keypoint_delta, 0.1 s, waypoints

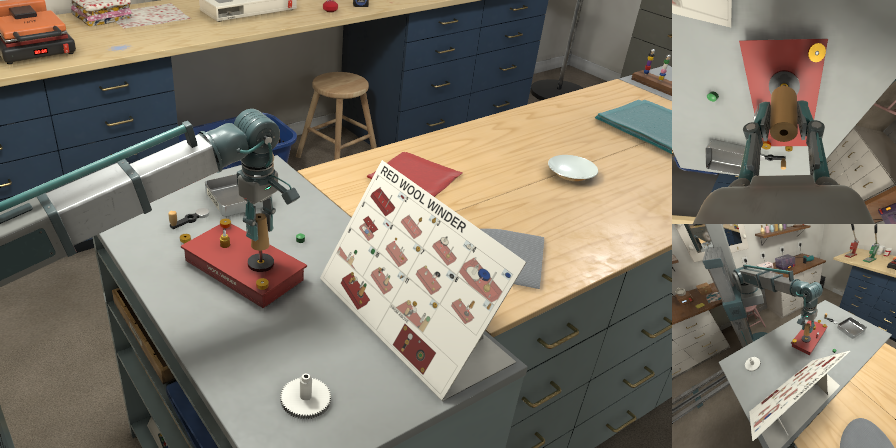R -132 841 1224, 0 100 0, -62 0 -78, 33. Base. Camera 986, 2 56 83, 100 -4 0

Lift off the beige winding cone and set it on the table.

R500470501493500489508499507 B500500500
